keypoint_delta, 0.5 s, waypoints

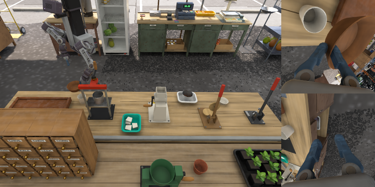R -794 1015 1541, 13 95 -28, -36 31 88, 26. L -564 1036 1204, -53 85 -6, -84 -53 -9, 4. Base. Camera 1247, 1 69 73, 100 -1 0

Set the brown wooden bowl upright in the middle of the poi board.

R500500500500500501500500501 L501500501502501499495496499 B591436437
